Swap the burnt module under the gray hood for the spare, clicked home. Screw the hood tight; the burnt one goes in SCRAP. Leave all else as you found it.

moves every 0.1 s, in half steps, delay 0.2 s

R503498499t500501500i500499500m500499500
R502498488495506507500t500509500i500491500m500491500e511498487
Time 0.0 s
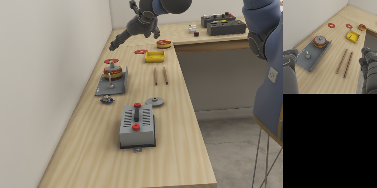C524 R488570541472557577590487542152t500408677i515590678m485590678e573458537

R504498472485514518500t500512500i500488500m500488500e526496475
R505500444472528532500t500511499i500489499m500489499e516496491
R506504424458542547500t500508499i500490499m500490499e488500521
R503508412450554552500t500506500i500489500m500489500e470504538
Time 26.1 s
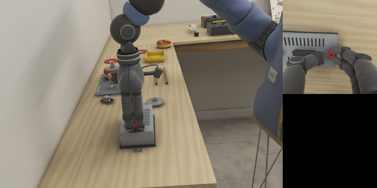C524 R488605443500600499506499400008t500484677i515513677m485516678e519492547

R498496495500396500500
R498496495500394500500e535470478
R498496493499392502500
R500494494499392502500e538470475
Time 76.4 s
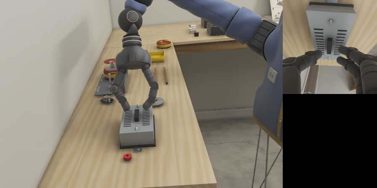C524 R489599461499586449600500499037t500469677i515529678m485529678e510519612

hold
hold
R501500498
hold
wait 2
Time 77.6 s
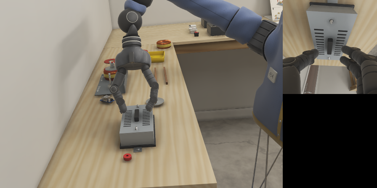C524 R488600461500586449600500499070t500453682i515546683m485545682e510520612

Rt500490496i500515496
Rm500506498
hold
R503500497t500507500i500493500m500493500
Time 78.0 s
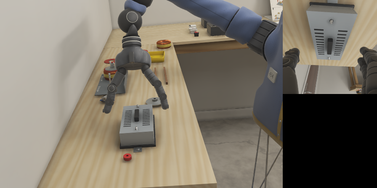C524 R488600461500586449600500499152t500410678i515587680m485587679e510520612

R503504497t500513500i500488500m500488500
R503508497502500501500t500512500i500489500m500489500
R503510499t500509499i500490499m500490499
R503510499t500506500i500489500m500490500
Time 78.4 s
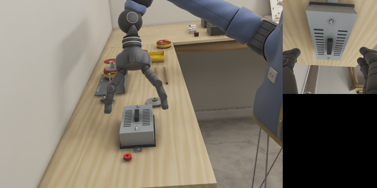C524 R488600461499586449600500499150t500413677i515585679m485586679e510520612

R503510499t500506500i500489500m500489500
R503512499t500506500i500496500m500496500
R503512497t500507500i500496500m500496500
R503514497t500497500i500499500m500499500
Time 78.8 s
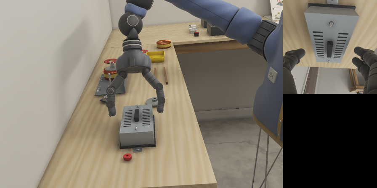C524 R488603461499586450600500499121t500426677i515569678m485570678e509521611

R503518499t500501501i500494500m500494500e495510502
R503526499t500503500i500498500m500498500e495510502
R504530499
R503528499t500505500i500498500m500498500
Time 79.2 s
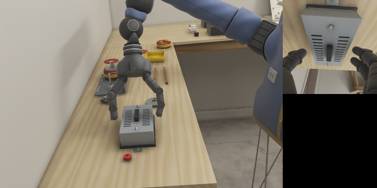C524 R488607461499586450600500499115t500428677i515566678m485566678e508522611

Rt500501500m500498500
Rt500503500i500496500m500496500
Rt500504500i500496500m500496500
Ri500496500m500496500
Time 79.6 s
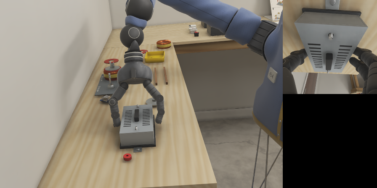C524 R488612461499586450600500499106t500434677i515563678m485563678e507524611

Rt500503500i500495500m500496500
Rt500503500i500495500m500496500
Ri500495500m500496500
Rt500503500i500495500m500495500
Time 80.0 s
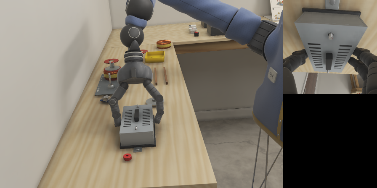C524 R488612461499586450600500499098t500438677i515558678m485559678e507524611

Rt500499500i500501500
Rt500502500i500499500m500499500
Rt500509500i500494500m500495500
Rt500515499i500489499m500491499
Rt500516499i500488499m500488499
Rt500517499i500486499m500487499
Rm500487499
R503488497
R503472497
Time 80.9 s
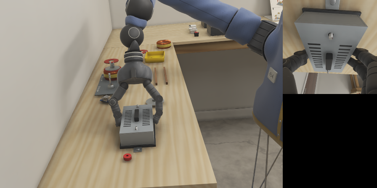C524 R488612461499586450600500499091t500441677i515554678m485554678e507524611

R501448498
R494422498
R477418498e519468500
R448436497e512474491
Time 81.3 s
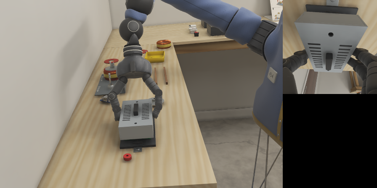C524 R488605461499586450600500499091t500441677i515554678m485554678e508522611

R418466497e498492482
R396486495e485506476
R387500496e479512469
R389508495e478514467
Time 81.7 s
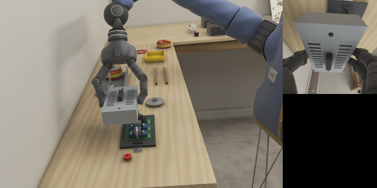C524 R475594460500587450600500500091t500441677i515554678m485554678e510517609

R410526496e476522471
R442554497e474534483
R473572499e476540496
R492572499
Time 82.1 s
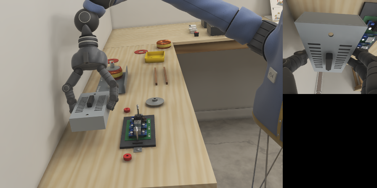C524 R454598459500587450600499500090t500441677i515554678m485554678e506519601

R502556501
R504540499
R505524498t500509500i500493500m500493500
R503508499t500501500i500499500m500499500
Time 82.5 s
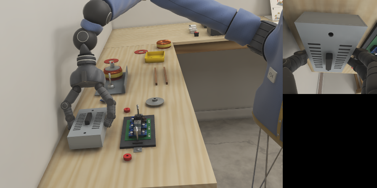C524 R451612460500586450600500499090t500441677i515554678m485554678e502527601

R503502499t500499500i500501500m500501500
Rt500498500i500503500m500503500
R503502499t500497500i500504500m500504500
Rt500493500i500509500m500509500
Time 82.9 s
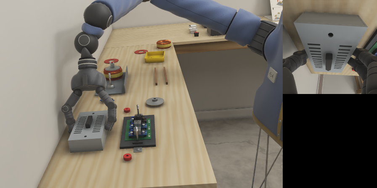C524 R451614459499586450600500499094t500439677i515555678m485556678e501528601

Rt500494500
Rt500498500m500505500
hold
hold
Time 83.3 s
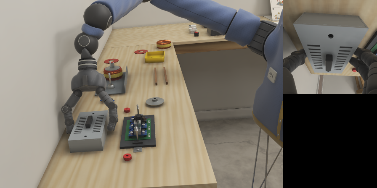C524 R451614459499586450600500499108t500433677i515564678m485564678e501529601

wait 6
R503496499
hold
hold
hold
R503478499
R503454499504500501500t500507500i500496500m500496500
R505428498512500502500t500515500i500488500m500488500e518444466
R514418496521500501500i500488500m500488500e528418440
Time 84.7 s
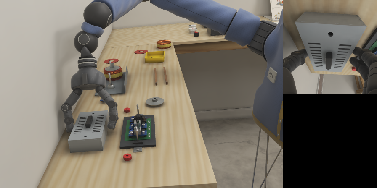C524 R451611460499586450600500499108t500434677i515564678m485564678e501528601

R545430503530500500500t500507500i500488500m500488500
R578458515536500500500t500502500i500488495m500488495
R604476524539500499500t500502500i500488491m500488491
R618490527540500499500t500506497m500493492e543424439
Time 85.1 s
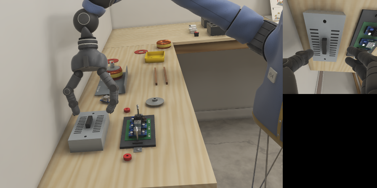C524 R455599460499592461600501499082t500448677i515552678m485552678e507513592

R620498527539500499500t500511490i500495493m500495493e541430436
R608504525535500497500t500511489i500500499m500500499e535444438
R576522518526500499500t500504501i500496496m500496496
R545540510518500498500t500498502i500498497m500499497
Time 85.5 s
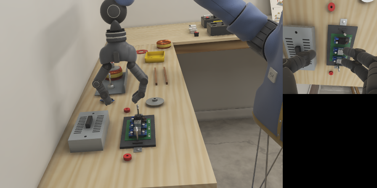C524 R478597467498599486600501499063t500454673i515540669m485540669e516498581

R520548503t500501496
R506542500t500504496i500499500m500499500
R504524499t500501496i500501499m500500499
Rt500501499i500500499m500499500
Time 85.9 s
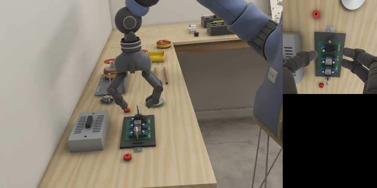C524 R488604470499600499600501499056t500458670i515537665m485537665e517495574

Rt500505498i500496498m500496498
Rt500500498i500501500m500501500
R501500498t500499498
R501512498
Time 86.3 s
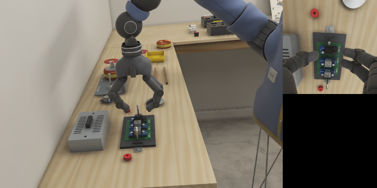C524 R489607470500600500600500499051t500462665i515536664m485536665e515497574

R501524498
R500532500
R498534499
R501532498e488516498
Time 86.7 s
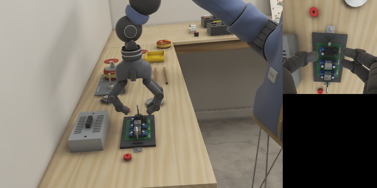C524 R488611470500600500600500499053t500461663i515537664m485537665e514498574

R503524499t500502497i500496495m500496495
R503514499t500505495i500495495m500495495
R503506499t500504496i500495497
R503502499i500496499m500496499
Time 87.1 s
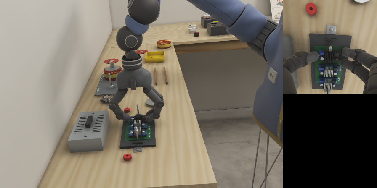C524 R488618470500600500600500499050t500463662i515535662m485535662e512501573

Ri500495500m500495500
Rt500497503i500499500m500499500
Rt500501502i500498499m500498499
Rt500502501i500498499m500497499
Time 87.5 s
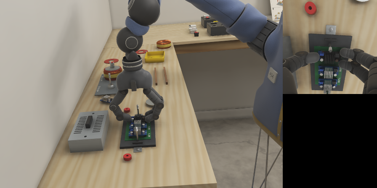C524 R488618470500600500600500499044t500465659i515531660m485532660e511502573

R501498498t500504498m500498499
hold
R503496499
Ri500497499m500497499
R503496499
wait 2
R503488499
R503478499
R503470499499500502500
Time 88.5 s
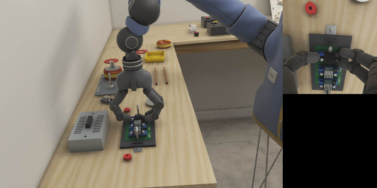C524 R488618470499600500600501499044t500465659i515531660m485532660e511502573

R503462499499502504500
R503448499497508509500
R500434500492514516500
R494412511487520525500e542462555
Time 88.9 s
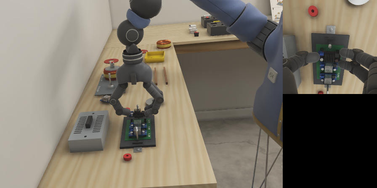C524 R488612470498600499600502498043t500465660i515531660m485531660e513500575

R487404525483524530500e549460570
R468414548481526531500e546478592
R446436570478528533500e536500610
R436460579479526529500e526518613
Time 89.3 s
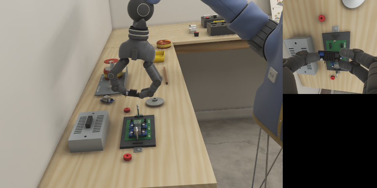C524 R485594474478597490596520482043t500465660i515531660m485531660e522492585

R439470576481522525500e522524605
R456480559485516518500e516524580
R472484537491510514500
R488492515
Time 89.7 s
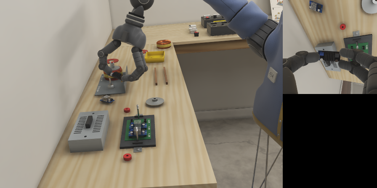C524 R472586490458589481586532461043t500465660i515531660m485531660e528494607

R497496503499502504500
hold
hold
hold
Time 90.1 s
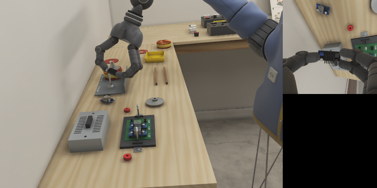C524 R469585493454586480583535457043t500465660i515531660m485531660e530496614

B500500494
B500500483
B500500469
B500500457
B500500447
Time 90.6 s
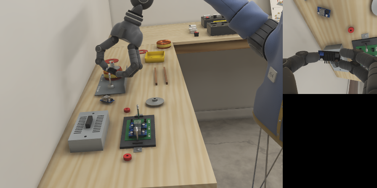C524 R469585497453586481582535456043t500465660i515531660m485531660e532496617

B500500438
B500500431
B500500425
B500500420
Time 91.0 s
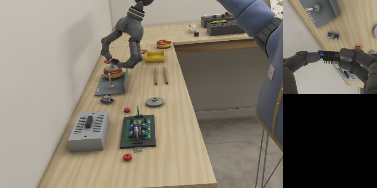C524 R469585524451586488575535444043t500465660i515531660m485531660e550496633

B500500419
B500500422
B500500425
B500500430
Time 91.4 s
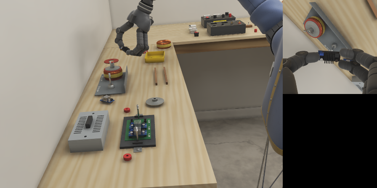C524 R478585564449586499560535428043t500465660i515531660m485531660e581496652

B500500438
B500500447
B500500459
B500500470
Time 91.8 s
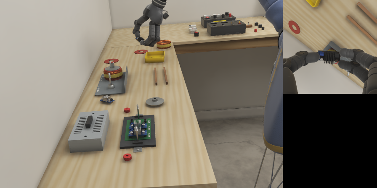C524 R492585594450586508546535419043t500465660i515531660m485531660e613496663

B500500483
hold
hold
hold
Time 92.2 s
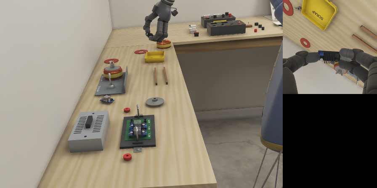C524 R503585612451586514537535414043t500465660i515531660m485531660e627496666

hold
R502502513501500496500
R502510530503502491500
R499520557504502482500
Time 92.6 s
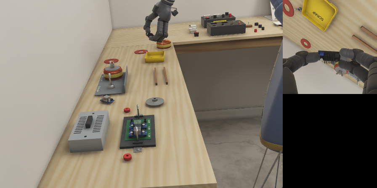C524 R503585612451586514537535414043t500465660i515531660m485531660e627496666

R499526576506502477500e484510503
R499530593505504472500e477508498
R502532598508506471500e468506493
R500534596508504471500e460502486
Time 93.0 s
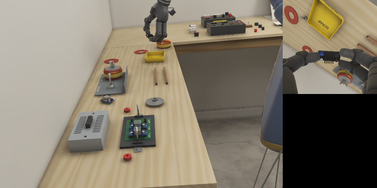C524 R503589623462591517540533414043t500465660i515531660m485531660e625497666

R500536589509504474500e461482467
R500538566507504481500e466484469
R502538537506502489500
R503540516504500495500
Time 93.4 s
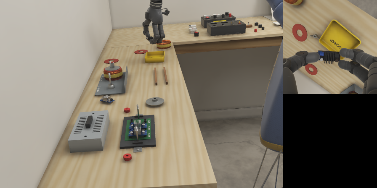C524 R503596642479596521543528414043t500465660i515531660m485531660e618496663

R501534504
R501518498
hold
hold
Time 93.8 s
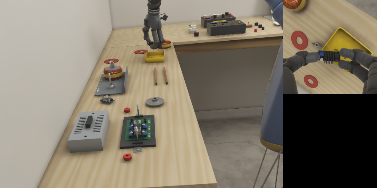C524 R503605650487596523544527415043t500465660i515531660m485531660e615498662

hold
R498512495
R494526492
R495534490501502498500
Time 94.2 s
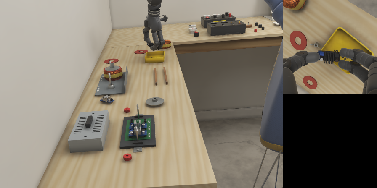C524 R503606650486596524544527415043t500465660i515531660m485531660e614498662

R496532492e482514504
R500530494e487514506
R501524496t500501499e492516510
R501514498t500501500i500499500m500499500e495512509
